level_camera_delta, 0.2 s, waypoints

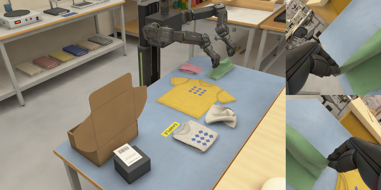R 464 791 1553, 3 100 -2, 78 -4 -62, 0, tips 11 37 103, 21 39 104, 3 43 106, -11 38 102, -23 40 92. L 616 791 1717, 3 100 -2, -71 4 71, 0, tips 12 -32 106, 14 -43 105, 4 -42 106, -11 -38 102, -23 -40 91. Base. Camera 882, -2 55 84, 100 4 0

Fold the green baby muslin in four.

R512488487498500498500t504516493i496493496m501494497r500500500l500501500 L514491489498500498500t502476490i502512495m499506497r500500500
